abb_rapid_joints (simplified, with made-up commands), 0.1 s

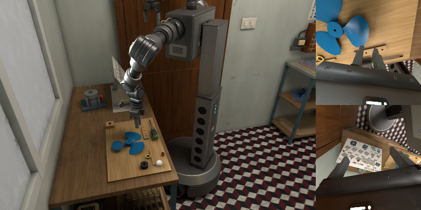R joints 144 -2 -92 109 -62 50 137, 311 45 534, -1 0 -100, -97 24 1, 110. L joints 70 108 -131 125 -34 -24 -72, 99 546 78, 0 0 -100, 29 -96 -1, 25. Torso joints 849. Base. Camera -556 1379 842, 45 -73 -52, -85 -52 -2
T_ROB_R: MoveAbsJ [144.5,-2.2,-91.7,108.7,-61.9,49.6,137.1], v10, fine, tool0;
T_ROB_R: g_MoveTo 110.0;
T_ROB_L: MoveAbsJ [70.2,108.0,-130.7,124.6,-33.7,-23.8,-71.8], v10, fine, tool0;
T_ROB_L: g_MoveTo 24.8;
Set_torso [849.0];
Set_base [0.0,0.0,0.0];

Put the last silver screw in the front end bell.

T_ROB_R: MoveAbsJ [144.6,-2.3,-91.8,108.3,-62.0,49.9,136.7], v20, fine, tool0;
T_ROB_L: MoveAbsJ [69.8,112.5,-137.4,122.2,-25.4,-21.9,-78.1], v300, fine, tool0;
Set_torso [847.5];
Set_base [0.0,0.1,0.0];
